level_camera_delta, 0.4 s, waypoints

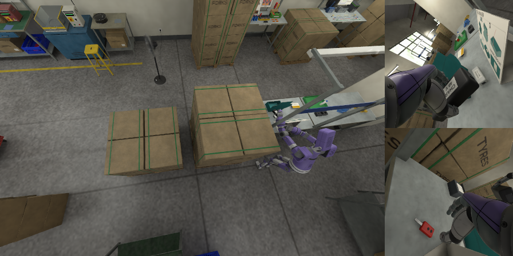R 1574 1939 839, 17 91 37, -83 -8 56, 49, tips 15 17 124, 21 80 125, 4 82 125, -12 80 122. L 1492 1774 991, -2 92 40, -83 21 -51, 53, tips 15 -12 124, 21 -80 125, 4 -81 125, -13 -82 122. Base. Camera 2059, 6 93 36, 100 -6 0

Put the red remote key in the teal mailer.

R502567526501500501497t499500499i500497500m500496500r500498500 L500499500500500500485t500469493i500517497m500510498r500504500
